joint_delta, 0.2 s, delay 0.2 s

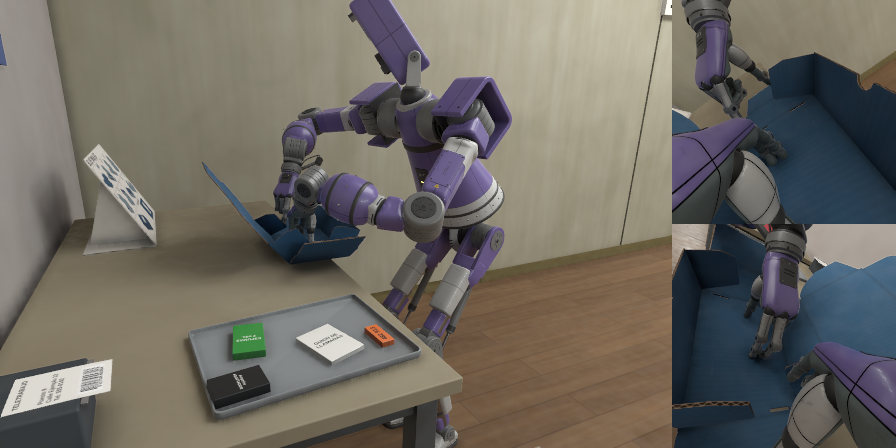R joints 91 83 -81 134 63 -46 19, 390 -221 854, -4 -3 -100, 78 63 -5, 70, tips 15 -12 123, 16 103 124, 6 43 74, -10 40 66. L joints 76 18 -58 97 -108 76 142, 427 -73 816, 0 -1 -100, 17 99 -1, 84, tips 16 4 125, 24 -96 126, 6 -96 125, -10 -41 64. Torso joints 387. Base. Camera 1020 979 1230, -53 -80 -29, -83 56 -1

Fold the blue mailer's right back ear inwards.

R511421470455420482597497t500500500i500494502m500500499r500500500 L496500496492498499494485t500496500i500502500m500501501r500500497 B500500500
